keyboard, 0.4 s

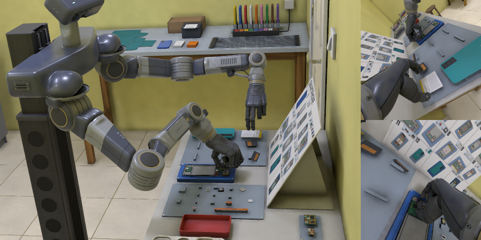R 93 882 1584, 1 100 1, 98 -1 -19, 3, tips 17 33 107, 18 59 107, 7 44 70, -10 41 63, -22 40 57. L 205 838 1852, -1 100 -2, 22 3 98, 65, tips 15 -7 124, 24 -87 126, 6 -87 125, -10 -41 66, -22 -39 60. Base. Camera 895, -3 40 92, 100 8 0

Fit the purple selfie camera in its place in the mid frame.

R> r3 x3 thumb 0 5 0 index 1 -7 1 middle -1 0 3 ring 0 -1 3 little 1 -1 3
